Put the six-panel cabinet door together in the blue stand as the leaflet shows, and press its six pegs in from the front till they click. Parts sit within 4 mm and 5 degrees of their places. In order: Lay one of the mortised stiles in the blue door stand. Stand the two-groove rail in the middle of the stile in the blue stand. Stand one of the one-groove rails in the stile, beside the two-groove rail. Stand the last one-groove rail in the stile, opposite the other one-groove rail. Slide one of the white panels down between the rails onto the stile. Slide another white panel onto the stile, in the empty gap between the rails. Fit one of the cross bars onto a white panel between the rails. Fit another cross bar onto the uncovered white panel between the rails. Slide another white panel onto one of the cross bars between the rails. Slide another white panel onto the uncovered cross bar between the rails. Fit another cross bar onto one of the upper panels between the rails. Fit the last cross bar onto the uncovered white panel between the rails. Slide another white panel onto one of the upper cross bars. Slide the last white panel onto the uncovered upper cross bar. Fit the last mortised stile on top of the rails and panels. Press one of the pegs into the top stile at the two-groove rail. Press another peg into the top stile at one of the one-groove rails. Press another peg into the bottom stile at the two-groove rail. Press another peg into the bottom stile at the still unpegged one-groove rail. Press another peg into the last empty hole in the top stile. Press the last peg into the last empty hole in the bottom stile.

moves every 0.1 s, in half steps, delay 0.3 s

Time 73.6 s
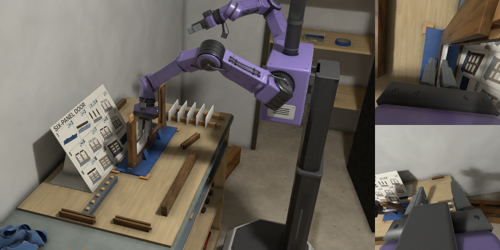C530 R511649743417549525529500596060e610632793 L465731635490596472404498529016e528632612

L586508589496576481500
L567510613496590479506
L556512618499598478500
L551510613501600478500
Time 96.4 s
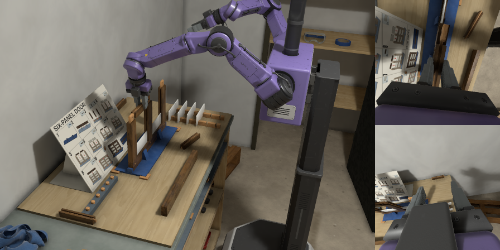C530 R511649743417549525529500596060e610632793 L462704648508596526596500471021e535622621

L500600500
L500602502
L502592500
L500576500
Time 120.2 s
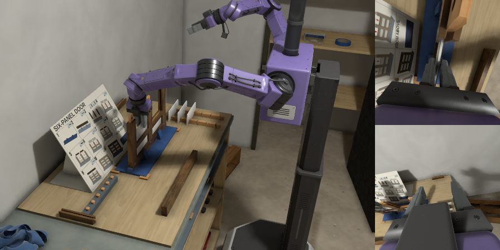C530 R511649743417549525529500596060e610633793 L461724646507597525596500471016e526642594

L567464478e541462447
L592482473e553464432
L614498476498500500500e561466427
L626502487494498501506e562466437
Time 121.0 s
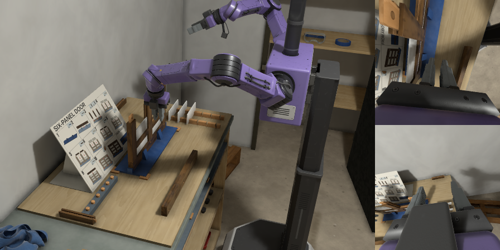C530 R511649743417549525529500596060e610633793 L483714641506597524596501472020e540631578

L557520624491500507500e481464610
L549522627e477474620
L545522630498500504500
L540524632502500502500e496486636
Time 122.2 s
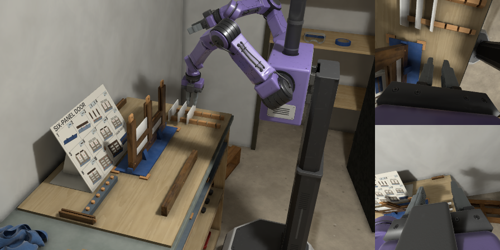C530 R511649743417549525529500596060e610632793 L515725703500599515596505472022e541619633

L499554621509500491500e481604570
L482566597509500493500e479612558
L474568561e483596540
L480560532
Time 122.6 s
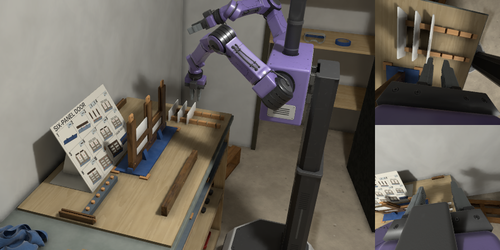C530 R511649743417549525529500596060e610632793 L520731727505598520596501471022e540631650

L489536511
hold
L498502500
hold
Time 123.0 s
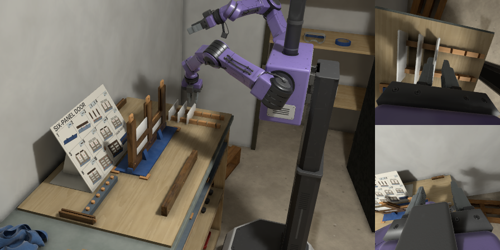C530 R511649743417550525529500596060e610632793 L517743741509597523596498471022e537649659

hold
hold
hold
L500516500
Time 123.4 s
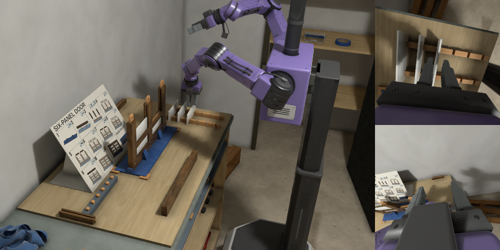C530 R511649743417549525529500596060e610632793 L516745741508597524596499471022e537651659

L502534502
L502542502502498498500
L500536502
L500522500
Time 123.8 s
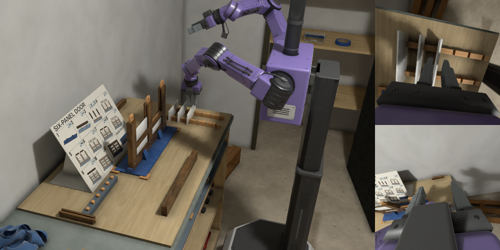C530 R511649743417549525529500596060e610632793 L516746741508597524596499471022e537651659

hold
hold
L500498498500500502478
hold
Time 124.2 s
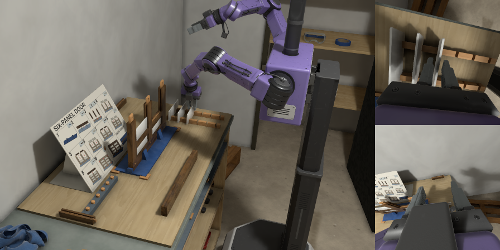C530 R511649743417549525529500596060e610632793 L516752741509596525596499472022e536656660

L500500500
hold
L500496500
L500478500
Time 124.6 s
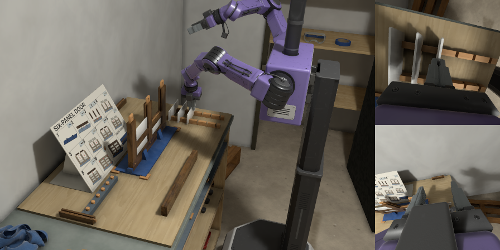C530 R511649743417549525529500596060e610632793 L516752741508597525596500472005e537655661

L500458500
L500446500
L500450498
L500466500
L500484500
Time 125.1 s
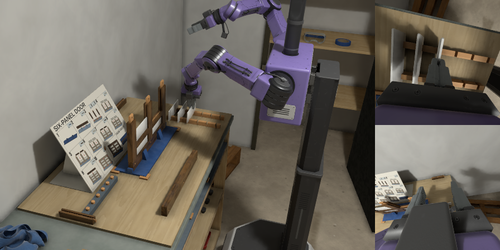C530 R511649743417549525529500596060e610632793 L516749742508597525596500472005e537653660

hold
hold
hold
L509474493
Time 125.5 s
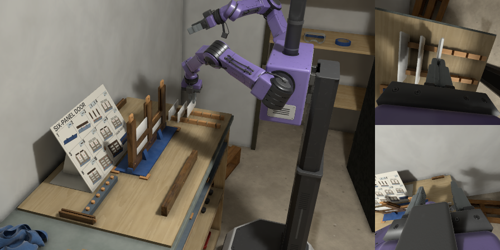C530 R511649743417549525529500596060e610632793 L516742741508597525596500472005e537648659

L520448482e501452476
L529416459
L532404435
L518394416
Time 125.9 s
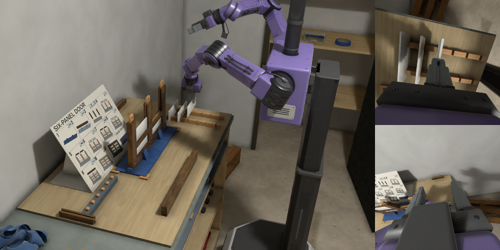C530 R511649743417549525529500596060e610632793 L517742741508597525596499472005e538647659

L503396408498502498500
L481398405e515422409
L467400407e513438409
L452402412
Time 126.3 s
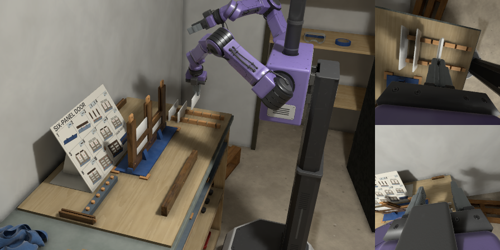C530 R511649743417549525529500596060e610633793 L521725732507596526596501472005e539630648

L444404415
L433406417
L425410420500500500500
L415414423e491500439
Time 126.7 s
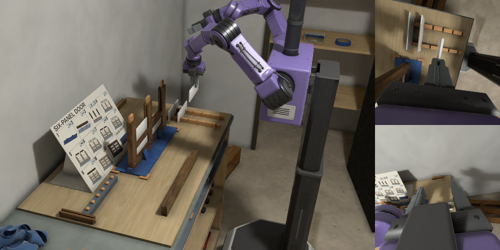C530 R511649743417549525529500596060e610633793 L517707715508596525596500471005e542618631

L406420428e486510452
L395428437e477520473
L388442444
L386472460
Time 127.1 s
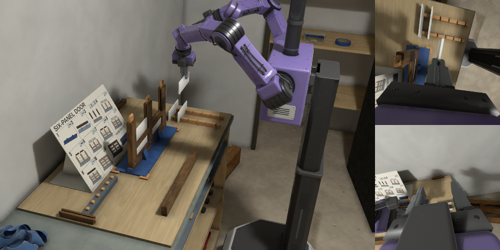C530 R511649743417549525529500596060e610633793 L504690701508596526596500471005e542615618

L392504473
L423532489
L456544497
L484534500
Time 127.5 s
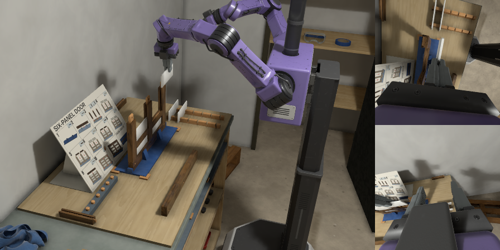C530 R511649743417549525529500596060e610633793 L485679690508596526596500471005e537619615

L496516500
hold
hold
hold
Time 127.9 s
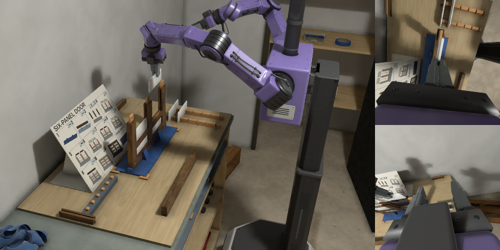C530 R510650743417550525529500596060e610633793 L474686689508596525596499471005e532625619

L500512500
L500522500
L500536498
L500540500e491514495
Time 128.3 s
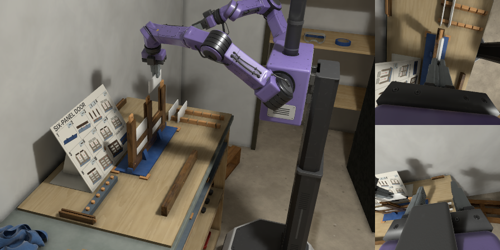C530 R511649743417549525529500596060e610633793 L474686689508596525596500471005e532626619

L500534500e491512495
L500524500e493510495
L500518498
L502522500
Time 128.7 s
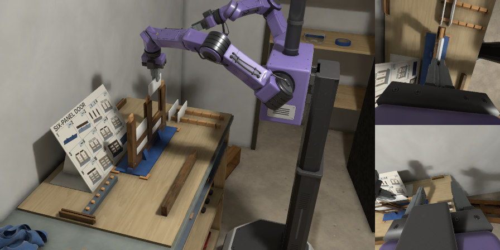C530 R511649743417549525529500596060e610633793 L474691688508596525596500471005e531627619

L502542500
L500564500
L500586500
L500594500
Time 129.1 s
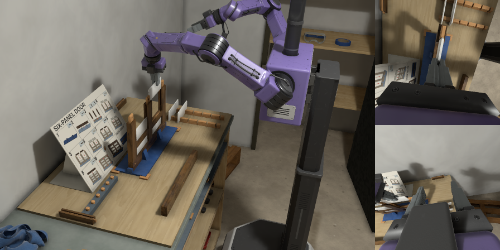C530 R511649743417549525529500596060e610633793 L474696688508596525596500471005e530628618

L500588500e481532504
L500574498e484530502
L500554500e488524503
L500540500e492518503
